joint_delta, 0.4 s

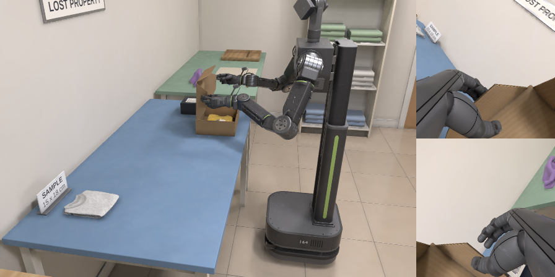R joints 14 34 -36 120 -39 -54 158, 565 -161 237, 85 53 -1, 53 -85 0, 21, tips 12 23 105, 19 56 105, 5 56 105, -8 34 56, -18 33 50. L joints 16 35 -38 116 141 48 -17, 578 152 224, 81 -59 0, -59 -81 0, 29, tips 13 -19 105, 19 -60 106, 5 -60 105, -8 -34 56, -18 -33 50. Torso joints 755. Base. Camera 227 1909 821, 17 -89 -42, -98 -19 -1

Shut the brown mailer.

R504443523469489517462485t500508500i500492500m500492500r500500499l501500499 L499470506511475571481490t500493500i500509500m500499500r500500499l500500500 B500500500
